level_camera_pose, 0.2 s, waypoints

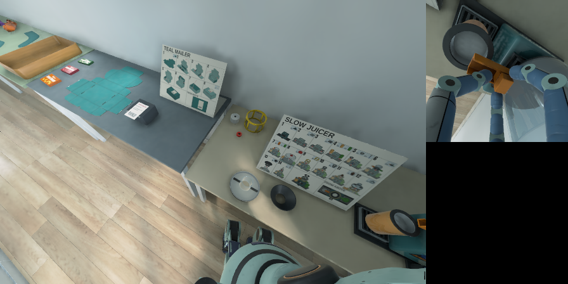R 709 504 6, 12 99 -7, 87 -14 -47, 31, tips 0 -16 147, 24 14 146, -24 13 147. Base. Camera 1462, 0 85 53, 100 0 0
R677626251512599493587486453031t500500500i500500500m500500500 B500500500

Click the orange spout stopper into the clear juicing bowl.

R677626251512599493587486453029t500505500
